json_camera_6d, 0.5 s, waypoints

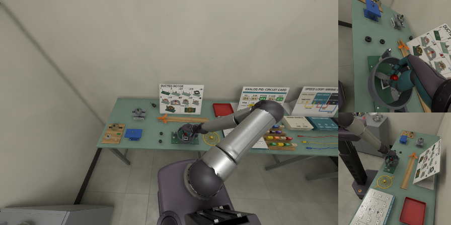R 131 182 944, -1 62 78, -73 -54 42, 16, tips 14 28 124, 22 56 123, 6 61 125, -10 43 56, -22 42 51. Base. Head -10 52. Camera 942, 0 -62 -79
{"arm": {"position": [0.131, 0.182, 0.944], "rotation": [-0.678, 0.569, -0.465, -0.735, -0.535, 0.417], "gripper": 0.016, "thumb": [0.014, 0.028, 0.124], "index": [0.022, 0.056, 0.123], "middle": [0.006, 0.061, 0.125], "ring": [-0.010, 0.043, 0.056], "little": [-0.022, 0.042, 0.051]}, "base": [0.000, 0.000, 0.000], "head": [-0.173, 0.907]}

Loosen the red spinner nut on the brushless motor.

{"arm": {"position": [0.140, 0.180, 0.944], "rotation": [0.473, 0.696, -0.539, -0.881, 0.373, -0.291], "gripper": 0.000, "thumb": [0.013, 0.045, 0.119], "index": [0.022, 0.053, 0.122], "middle": [0.006, 0.054, 0.123], "ring": [-0.011, 0.043, 0.056], "little": [-0.021, 0.042, 0.051]}, "base": [0.000, 0.000, 0.001], "head": [-0.171, 0.905]}
